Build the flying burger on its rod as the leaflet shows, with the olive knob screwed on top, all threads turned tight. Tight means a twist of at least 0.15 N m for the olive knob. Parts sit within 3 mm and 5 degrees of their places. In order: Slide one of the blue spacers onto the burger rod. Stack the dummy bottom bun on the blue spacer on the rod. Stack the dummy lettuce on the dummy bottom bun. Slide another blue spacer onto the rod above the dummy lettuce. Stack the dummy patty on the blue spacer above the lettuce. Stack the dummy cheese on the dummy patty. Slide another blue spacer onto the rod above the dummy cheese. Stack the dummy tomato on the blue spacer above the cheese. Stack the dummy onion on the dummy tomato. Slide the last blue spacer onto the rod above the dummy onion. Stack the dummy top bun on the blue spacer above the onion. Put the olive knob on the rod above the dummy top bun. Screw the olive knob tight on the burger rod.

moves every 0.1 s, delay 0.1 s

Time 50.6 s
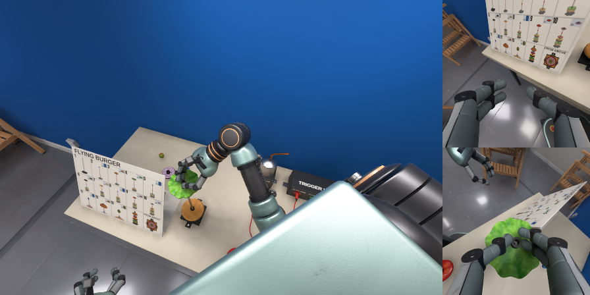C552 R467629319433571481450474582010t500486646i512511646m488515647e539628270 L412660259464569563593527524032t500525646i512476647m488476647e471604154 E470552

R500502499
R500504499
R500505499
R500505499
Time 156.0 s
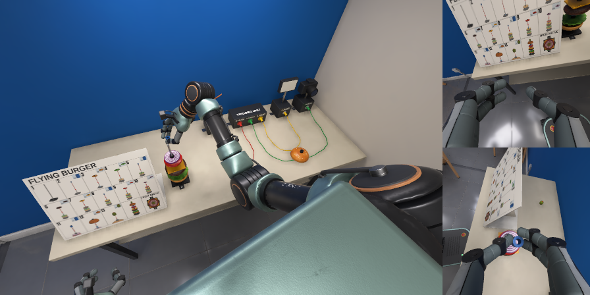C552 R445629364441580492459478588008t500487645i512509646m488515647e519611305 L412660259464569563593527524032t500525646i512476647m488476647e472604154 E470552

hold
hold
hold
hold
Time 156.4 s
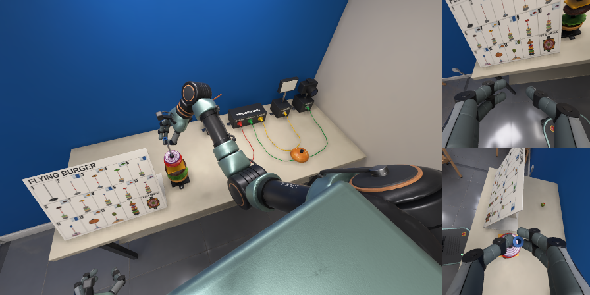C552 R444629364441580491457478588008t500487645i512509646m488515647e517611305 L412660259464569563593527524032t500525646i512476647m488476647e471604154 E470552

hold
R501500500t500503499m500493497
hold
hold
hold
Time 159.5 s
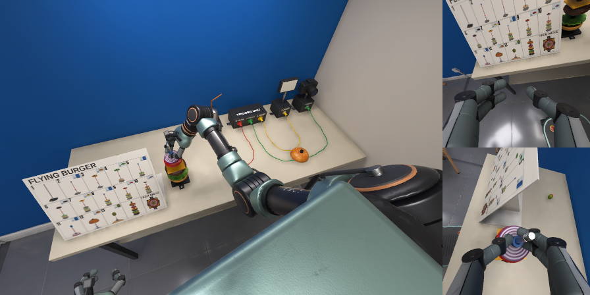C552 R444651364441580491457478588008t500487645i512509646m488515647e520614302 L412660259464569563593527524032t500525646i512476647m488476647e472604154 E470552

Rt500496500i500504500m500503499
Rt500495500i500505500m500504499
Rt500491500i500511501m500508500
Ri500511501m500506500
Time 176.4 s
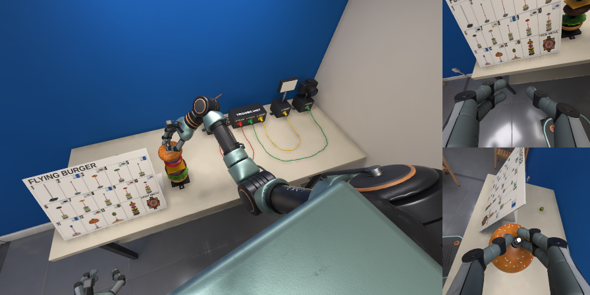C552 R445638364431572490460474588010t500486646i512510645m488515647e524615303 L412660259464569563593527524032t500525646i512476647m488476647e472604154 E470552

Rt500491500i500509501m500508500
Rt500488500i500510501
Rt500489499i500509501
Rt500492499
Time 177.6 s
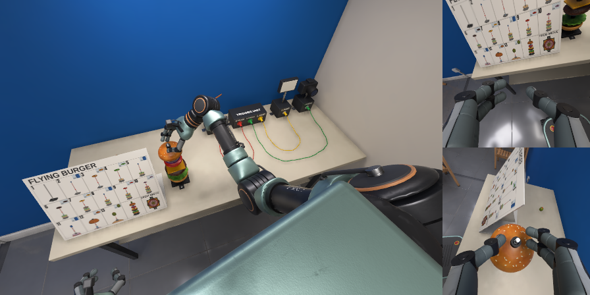C552 R445638364431572490460474588032t500474645i512524646m488524647e524615303 L412660259464569563593527524032t500525646i512476647m488476647e472604154 E470552

R514486507
R519483508
R521480507
R521484506501499500500
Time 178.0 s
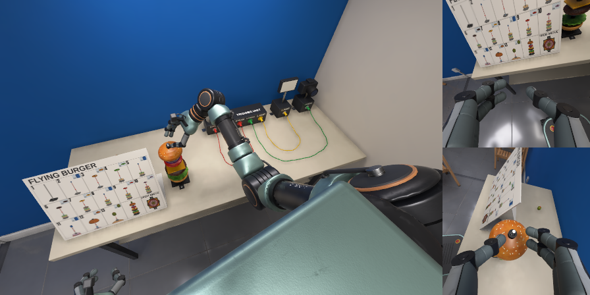C552 R450632367431572490460474588032t500474645i512524646m488524647e528614307 L412660259464569563593527524032t500525646i512476647m488476647e472604154 E470552

R520494503502497498500
R524506502504496496500
R533515502505496495500
R542521503505496496500
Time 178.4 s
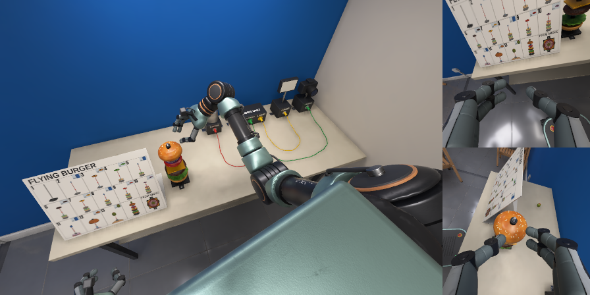C552 R459630369433574490456473586032t500474645i512524646m488524647e534613310 L412660259464569563593527524032t500525646i512476647m488476647e471604154 E470552

R546522503505495496500
R548524504505495496500
R549524504505495495500
R548524503504495495500
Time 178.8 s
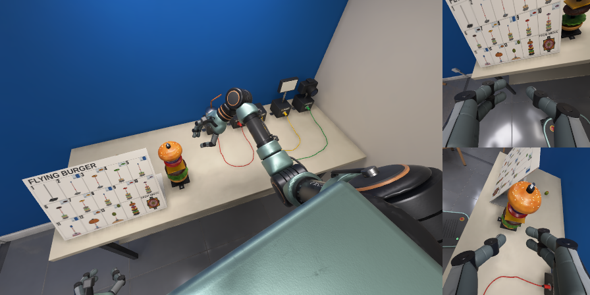C552 R478640371439579491449469580032t500474645i512524646m488524647e550615309 L412660259464569563593527524032t500525646i512476647m488476647e471604154 E470552

R546523503504494495500
R547524503505494495500
R547524503505494495500
R548524504505493494500
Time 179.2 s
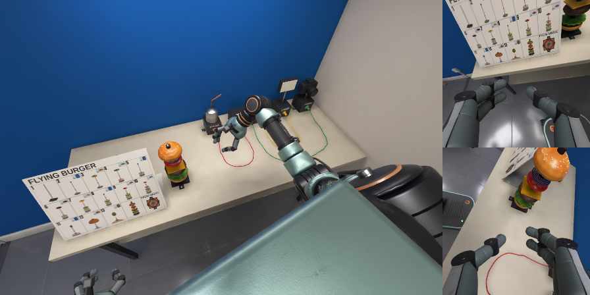C552 R499651373446583492440468573032t500474645i512524646m488524647e565613307 L412660259464569563593527524032t500525646i512476647m488476647e471604154 E470552

R547523504505493493500
R547523503505492492500
R547523503505492492500
R546523504506492491500
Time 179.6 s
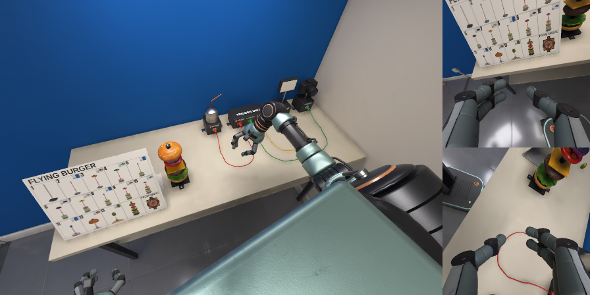C552 R520662375455589493429469564032t500474645i512524646m488524647e576610306 L412660259464569563593527524032t500525646i512476647m488476647e471604154 E470552

R548524503506491490500
R547523503506490489500
R546523504505489488500
R546524504505489487500
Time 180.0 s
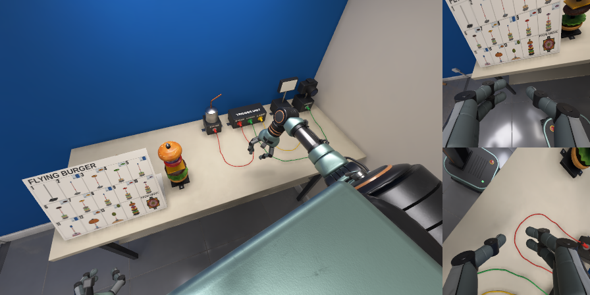C552 R541673378468595495418475551032t500474645i512524646m488524647e583607305 L412660259464569563593527524032t500525646i512476647m488476647e471604154 E470552

R546523505505489487500
R545522504504489487500
R542521504503490487500
R534517502503492489500
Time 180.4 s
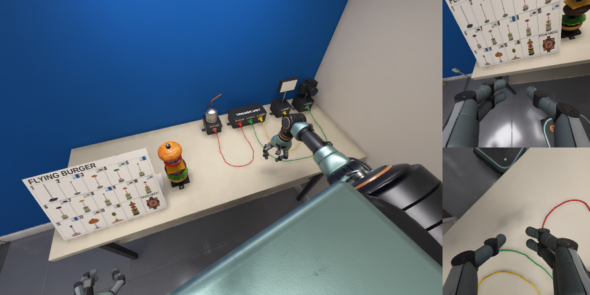C552 R562683380487599498407489535032t500474645i512524646m488524647e584606305 L412660259464569563593527524032t500525646i512476647m488476647e471604154 E470552

R525513501502494492500
R516507500501496495500
R506502500
hold
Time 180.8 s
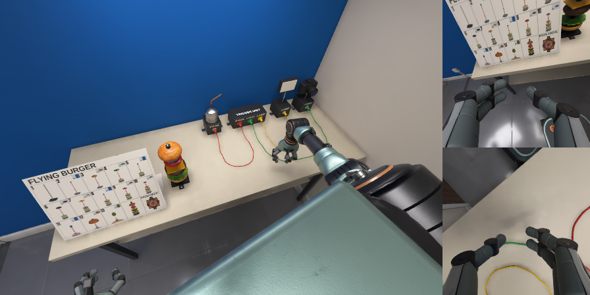C552 R574690381499600500403499525032t500474645i512524646m488524647e582606306 L412660259464569563593527524032t500525646i512476647m488476647e471604154 E470552

hold
hold
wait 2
R498498499
hold
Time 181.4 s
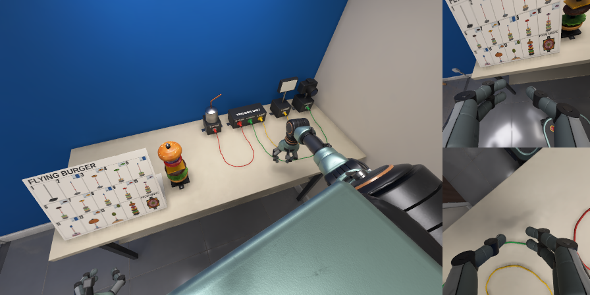C552 R574690382500600500403500525032t500474645i512524646m488524647e582606306 L412660259464569563593527524032t500525646i512476647m488476647e471604154 E470552

hold
hold
B501500502
B503499508
R499499499 B505498517
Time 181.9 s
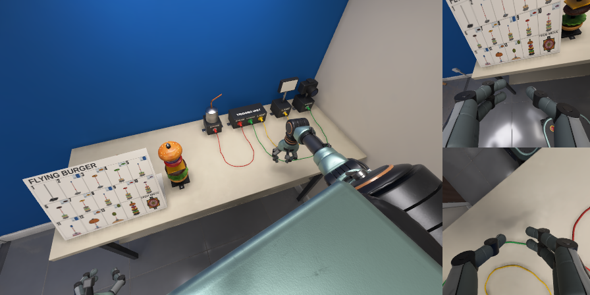C552 R574690382499600500403500525032t500474645i512524646m488524647e582607307 L412660259464568563593527524032t500525646i512476647m488476647e471604154 E470552

B508497527
B512496535
B514496542
B517495551
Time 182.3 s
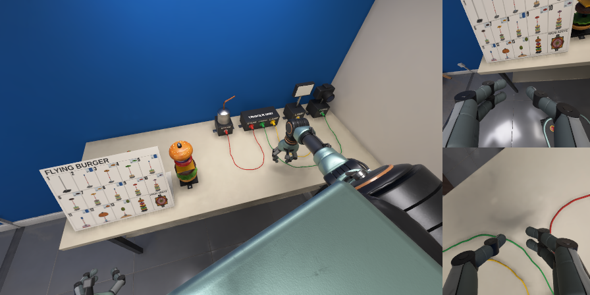C552 R573690382499600500403499525032t500474645i512524646m488524647e583607305 L412660259464568563593527524032t500525646i512476647m488476647e470604154 E470552

B519494558
B521494564
B522494569
B523493573
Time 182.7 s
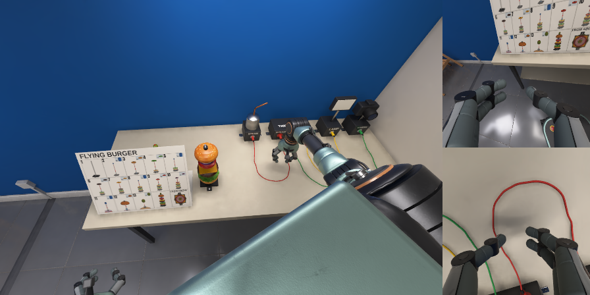C552 R573690382499600500403500525032t500474645i512524646m488524647e584607303 L412660259464569563593527524032t500525646i512476647m488476647e469604153 E470552

B525493579
B526493580
B527493582
B527492583
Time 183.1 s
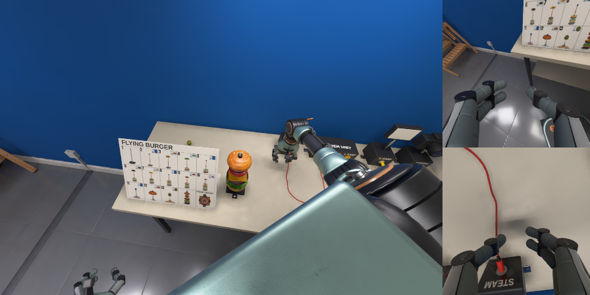C552 R573690382500600500403500525032t500474645i512524646m488524647e585607303 L412660259464568563593527524032t500525646i512476647m488476647e468604153 E470552

B527493581
B526493579
B525493577
B524493574
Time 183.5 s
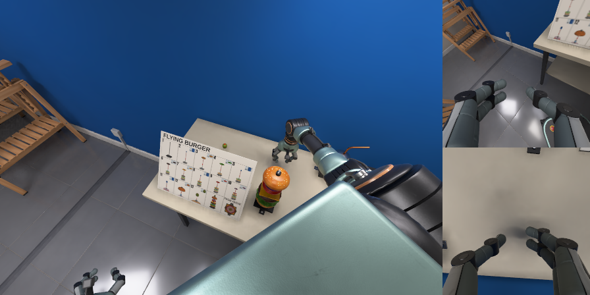C552 R573690381500600500403500525032t500474645i512524646m488524647e585607302 L412660259464569563593527524032t500525646i512476647m488476647e469604153 E470552

B523494570
B520494563
B519494559
B517495552
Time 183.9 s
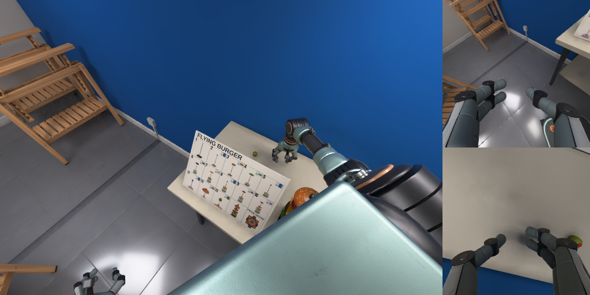C552 R574690381500600500403500525032t500474645i512524646m488524647e584607303 L412660259464569563593527524032t500525646i512476647m488476647e469604153 E470552

B514496544
B511497535
B508497526
B506498518
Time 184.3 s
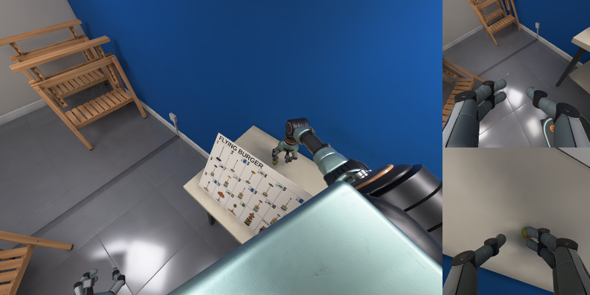C552 R574690381500600500403500525032t500474645i512524646m488524647e583607304 L412660259464569563593527524032t500525646i512476647m488476647e470604153 E470552

B502499508
hold
hold
hold
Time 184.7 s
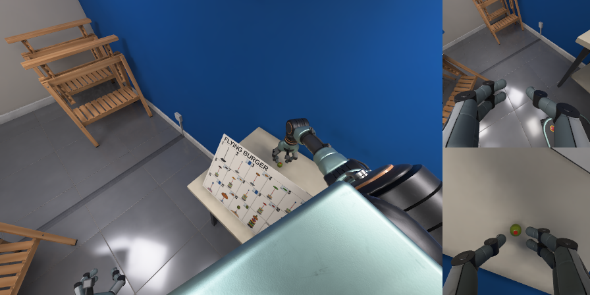C552 R574690381500600500403500525032t500474645i512524646m488524647e582607306 L412660259464569563593527524032t500525646i512476647m488476647e471604153 E470552

hold
hold
R501508500
R502516500
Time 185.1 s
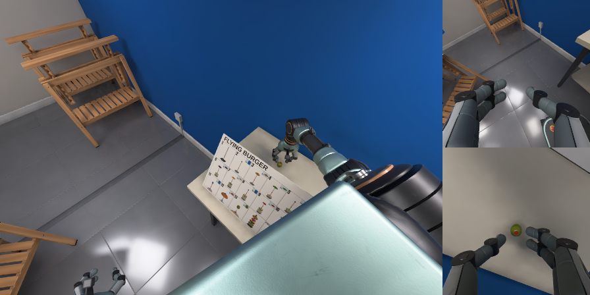C552 R574691382500600500403500525032t500474645i512524646m488524647e581607307 L412660259464569563593527524032t500525646i512476647m488476647e471604154 E470552

R502519500500501500500
R502518500
R501515500
R500511500
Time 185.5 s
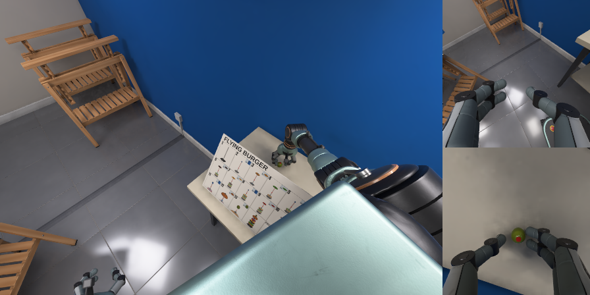C552 R575699382499600499403499526032t500474645i512524646m488524647e577608309 L412660259464569563593527524032t500525646i512476647m488476647e471604154 E470552

R500506499
hold
hold
hold
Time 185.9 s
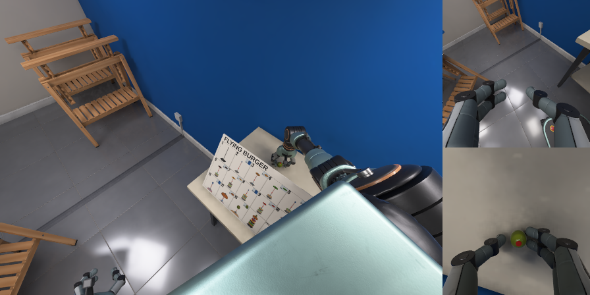C552 R575701382500600500403500526032t500474645i512524646m488524647e574608311 L412660259464569563593527524032t500525646i512476647m488476647e471604154 E470552

Rt500504500i500495500m500494499
hold
Rt500504500i500495500m500495500
Rt500504500i500495500m500496500
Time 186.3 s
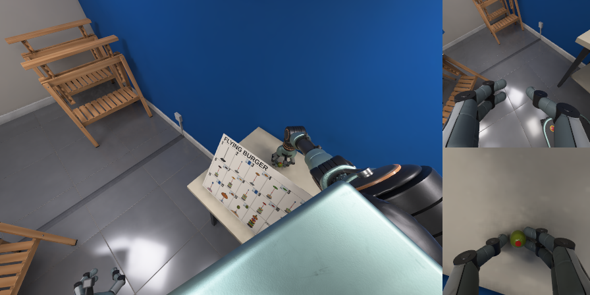C552 R575701382500600500403500526025t500478645i512520646m488519646e574608311 L412660259464569563593527524032t500525646i512476647m488476647e471604154 E470552

Rt500504500i500495500m500496500
Rt500501500i500495500m500495500
Rt500502499i500498499m500498499
Rt500509497i500494498m500495498
Rt500515494i500491496m500491496
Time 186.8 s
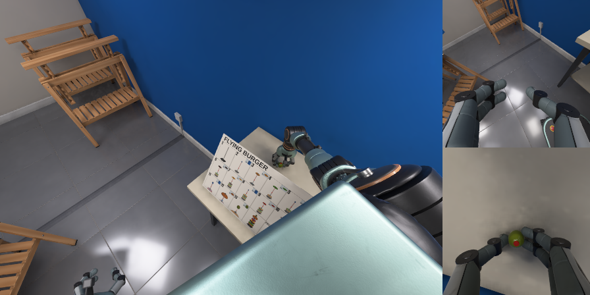C552 R575701382500600500403500526020t500479646i512516647m488516647e574608311 L412660259464569563593527524032t500525646i512476647m488476647e471604154 E470552

Rt500516494i500489496m500489496
R499496499t500516494i500488495
R499491499t500515494m500489496
R499486499500499499500
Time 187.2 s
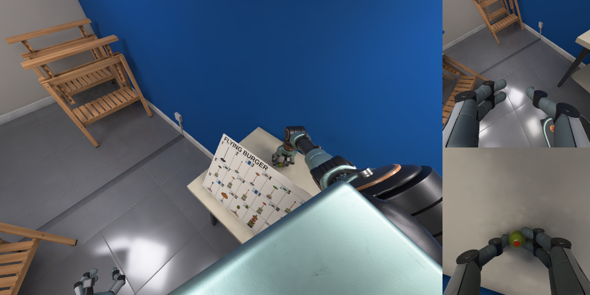C552 R575701382500600500403500526017t500481645i512516646m488516646e574608310 L412660259464569563593527524032t500525646i512476647m488476647e471604154 E470552

R498484500500496500500i500488496
R490484503500492500500
R477484507500487500500
R464483512500484500500
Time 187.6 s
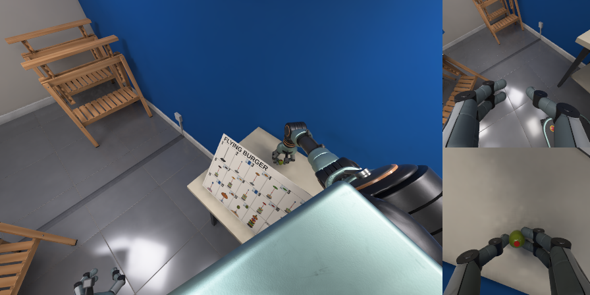C552 R573695383500600500402500520017t500481645i512516646m488516646e577608309 L412660259464569563593527524032t500525646i512476647m488476647e471604154 E470552

R455480515500483500500
R450478516500483500500
R451478515500484500500
R450477514500484500500
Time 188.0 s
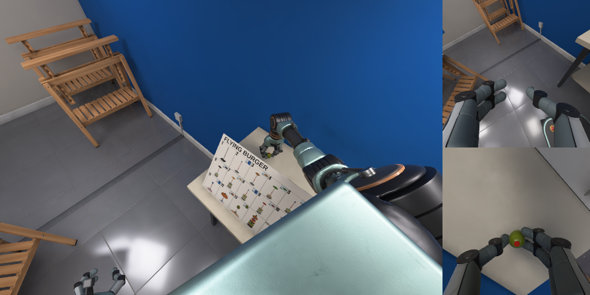C552 R556687389500600500400500496017t500481645i512516646m488516646e568608313 L412660259464569563593527524032t500525646i512476647m488476647e471604154 E470552

R451477513500485500500
R450476512501484500500
R452476509500483500500
R450474507500482500500
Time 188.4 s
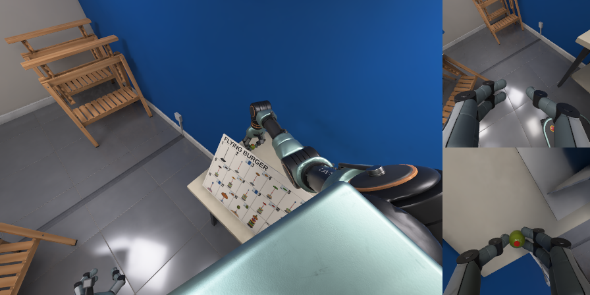C552 R534678395500600500404500472017t500481645i512516646m488516646e553607319 L412660259464569563593527524032t500525646i512476647m488476647e471604154 E470552

R450473506500482500500
R451473504500481500500
R451472501500479500500
R452472498500478500500
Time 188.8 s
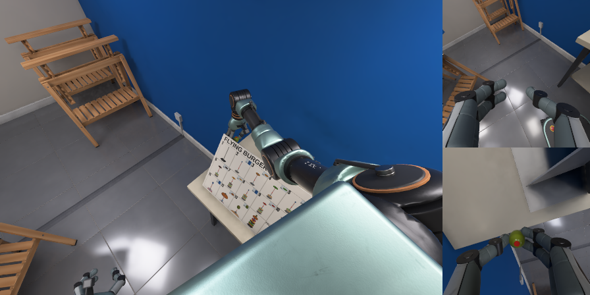C552 R513667398500600500415500447017t500481645i512516646m488516646e538602323 L412660259464569563593527524032t500525646i512476647m488476647e471604154 E470552

R453472495500478501500
R451470492500477501500
R454471489500477500500
R454471486500476500500
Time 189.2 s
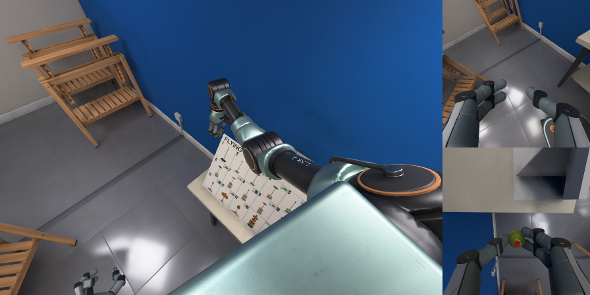C552 R492655397500600500438500422017t500481645i512516646m488516646e525597324 L412660259464569563593527524032t500525646i512476647m488476647e472604154 E470552

R455472484500476500500
R455471482500475500500
R455471479500474500500
R457472478500474500500
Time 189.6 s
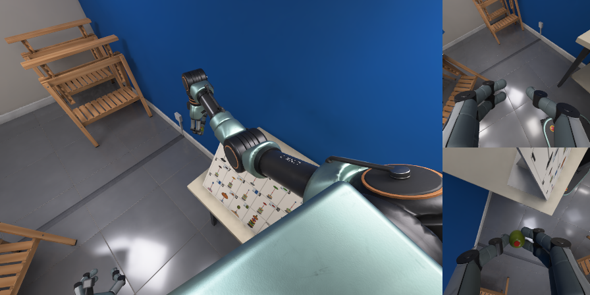C552 R472643390500600500470500404017t500481645i512516646m488516646e512592322 L412660259464569563593527524032t500525646i512476647m488476647e472604154 E470552

R458472477500474501500
R459472477500474501500
R462475479500476500500
R467479483500479500500
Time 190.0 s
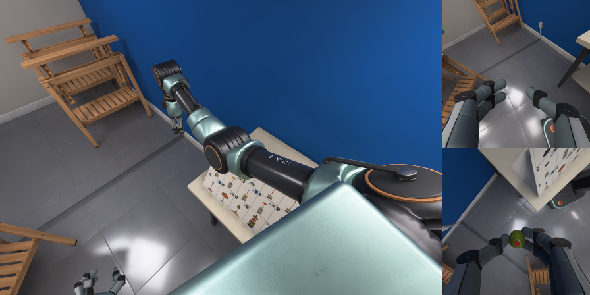C552 R453631381500600500510500400017t500481645i512516646m488516646e501586318 L412660259464569563593527524032t500525646i512476647m488476647e472604154 E470552

R476484488500483500500
R486490493500489500500
R496496498
hold
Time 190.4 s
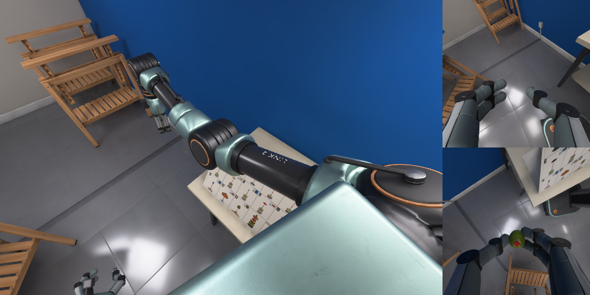C552 R442624376501600500535500406017t500481645i512516646m488516646e494579317 L412660259464569563593527524032t500525646i512476647m488476647e472604154 E470552

R502499499500500501500
R501499499
hold
hold
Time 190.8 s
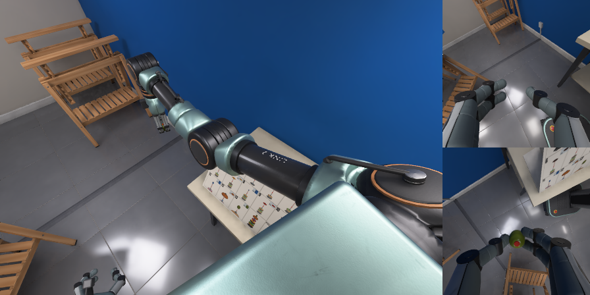C552 R441624375500600500535500406017t500481645i512516646m488516646e494579317 L412660259464569563593527524032t500525646i512476647m488476647e472604154 E470552

B499500498
B497501492
B494503483
B491505474
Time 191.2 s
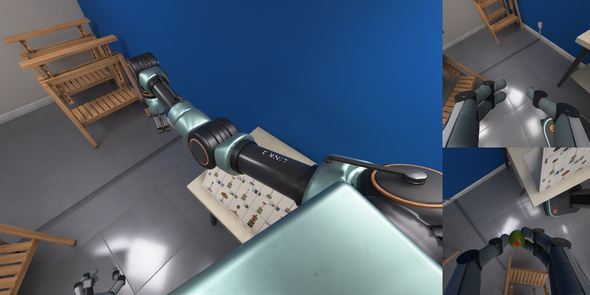C552 R442624376500600500535500406017t500481645i512516646m488516646e494578316 L412660259464569563593527524032t500525646i512476647m488476647e472603153 E470552

B487506466
B484508457
B482510449
B480511443
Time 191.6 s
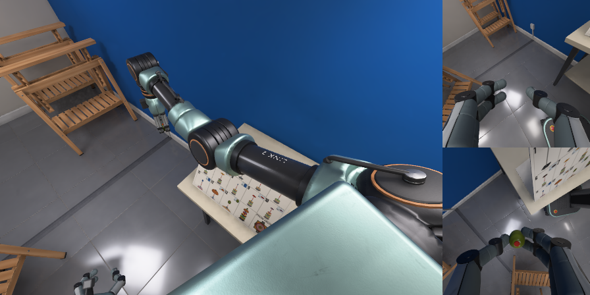C552 R442624375500600500535500406017t500481645i512516646m488516646e494579316 L412660258464569563593527524032t500525646i512476647m488476647e472603153 E470552

B477512436
B476513432
B474514425
B473515422
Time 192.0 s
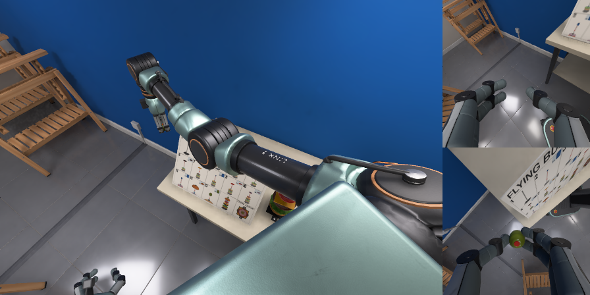C552 R442624375500600500535500406017t500481645i512516646m488516646e494578316 L412660258464569563593527524032t500525646i512476647m488476647e472603153 E470552

B472515420
B471516419
B471516419
B471516418
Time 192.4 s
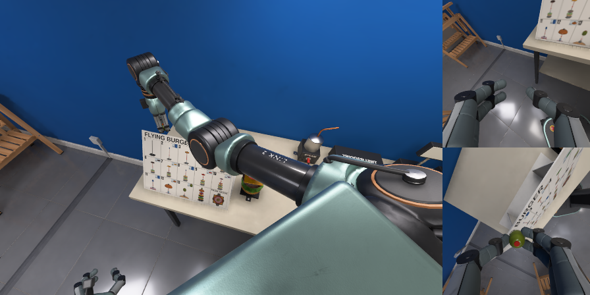C552 R441624376500600500535500406017t500481645i512516646m488516646e494579317 L412660259464569563593527524032t500525646i512476647m488476647e471603154 E470552

B472515419
B473515421
B474515426
B475514429
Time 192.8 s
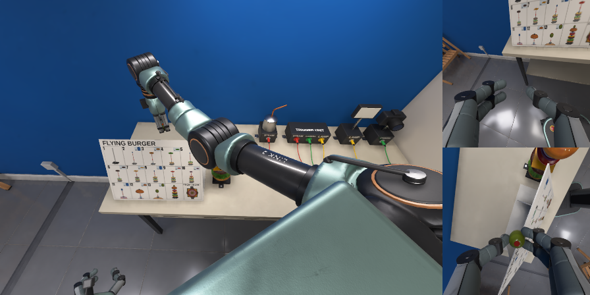C552 R441624376500600500535500406017t500481645i512516646m488516646e494578317 L412660259464569563593527524032t500525646i512476647m488476647e471604154 E470552

B477512435
B480511441
B482510447
B484508456
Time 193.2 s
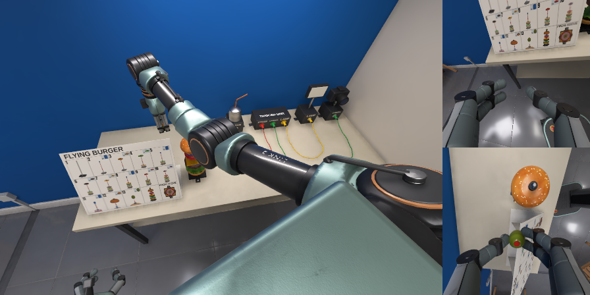C552 R441624376500600500535500406017t500481645i512516646m488516646e495578317 L412660259464569563593527524032t500525646i512476647m488476647e470604154 E470552

B486506463
B490505472
B494503481
B497502490
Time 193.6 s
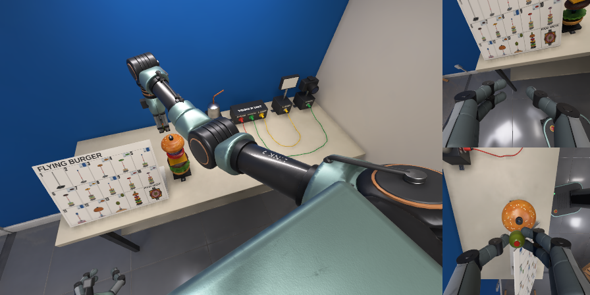C552 R441624376500600500535500406017t500481645i512516646m488516646e494578317 L412660259464569563593527524032t500525646i512476647m488476647e471604154 E470552

hold
hold
hold
hold
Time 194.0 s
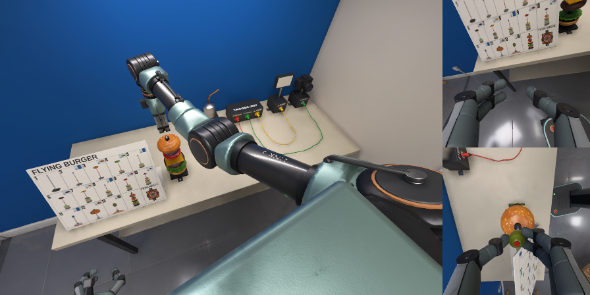C552 R441624376500600500535500406017t500481645i512516646m488516646e494578317 L412660259464569563593527524032t500525646i512476647m488476647e472604154 E470552

hold
hold
hold
hold
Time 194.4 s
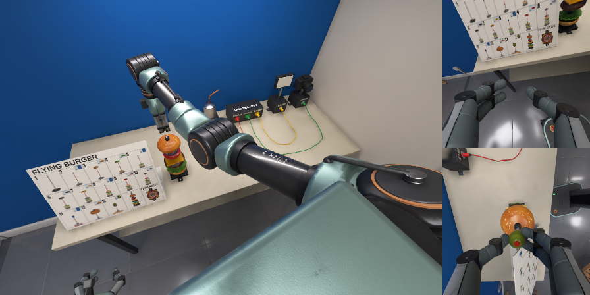C552 R441624376500600500535500406017t500481645i512516646m488516646e494579317 L412660259464569563593527524032t500525646i512476647m488476647e472603154 E470552

hold
hold
R501505498
R500511497
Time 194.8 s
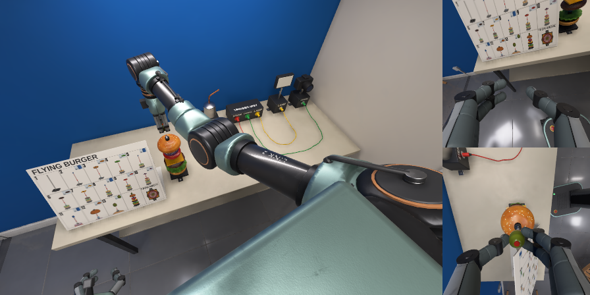C552 R441624376500600500535500406017t500481645i512516646m488516646e494578317 L412660259464569563593527524032t500525646i512476647m488476647e472604154 E470552

R499514496500499500500
R499513497
R500511498
R501508499
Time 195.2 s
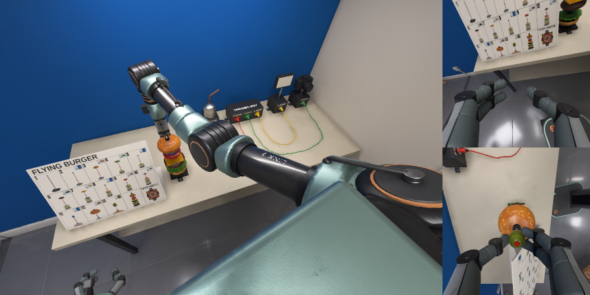C552 R441630375500600500536500407017t500481645i512516646m488516646e494580316 L412660259464569563593527524032t500525646i512476647m488476647e472603154 E470552

R501506499
R501505499
hold
hold
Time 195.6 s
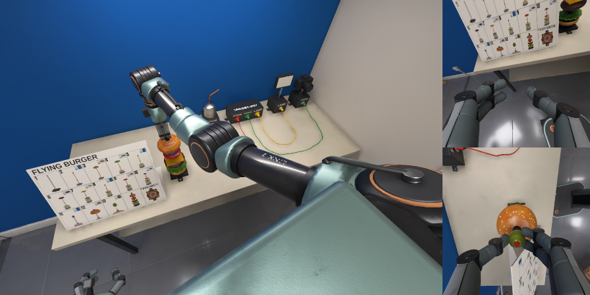C552 R441634375500600500536500407017t500481645i512516646m488516646e494580316 L412660259464569563593527524032t500525646i512476647m488476647e472604154 E470552

R501499499
hold
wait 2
R502499499
R503499499
